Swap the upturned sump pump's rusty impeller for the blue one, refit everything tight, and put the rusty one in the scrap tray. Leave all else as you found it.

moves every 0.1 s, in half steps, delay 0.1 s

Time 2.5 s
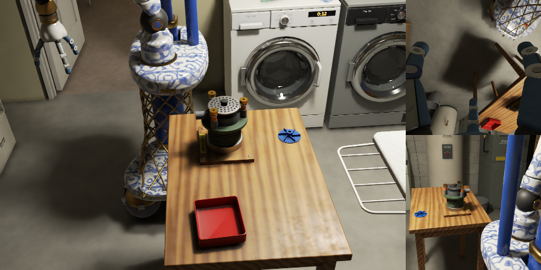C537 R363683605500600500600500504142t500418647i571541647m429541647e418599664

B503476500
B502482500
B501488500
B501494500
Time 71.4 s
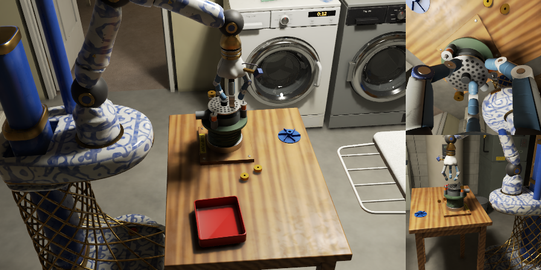C537 R513690549501600500409500458044t500470647i526515647m474515647e436599548

R442492577
R454506561
R473518539
R487522520
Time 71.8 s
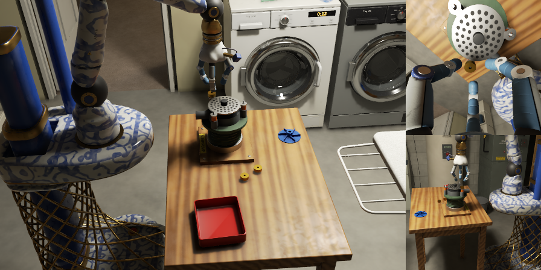C537 R501687566501600499408500462044t500470647i526515647m474515647e425596551

R495514508
hold
hold
hold
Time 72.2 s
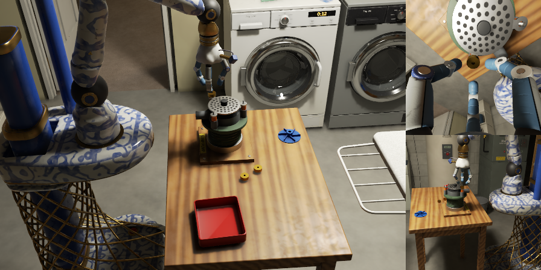C537 R499690569500600499408500461044t500470647i526515647m474515647e426596551

R501510498t500505500i496498500m505497500
R502522497
R504530498t500505500i496498500m505497500
R503530499t500505500i496498500m505497499
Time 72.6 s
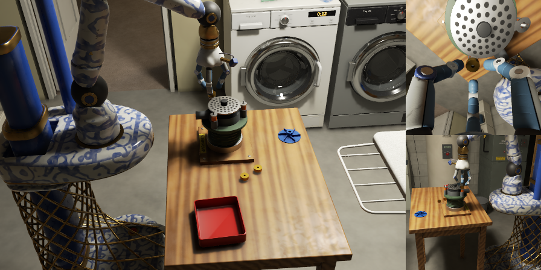C537 R500693568500600499408500461036t500475647i523513647m478513647e427597551

R500524500t500505500i496498500m505497500
R500514500t500505500i496497500m505497500
R500506500t500505500i496497500m505497500
Rt500505500i496497500m501499499
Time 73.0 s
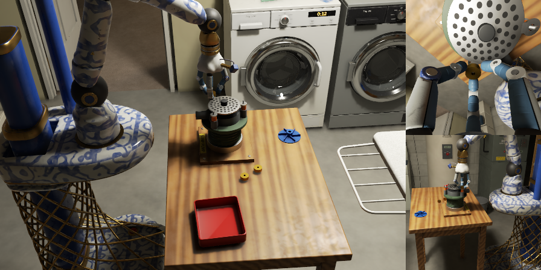C537 R500698568500600499408500461025t500480647i519511647m482511647e429597552

Rt500500499i495498500
Rt500502499i499500500m502498499
Rt500509496i491495495m512492495
Rt500515493i485491490m519488490
Rt500515493i483490490m520488489
R500500500t500515493i484490491m518488490
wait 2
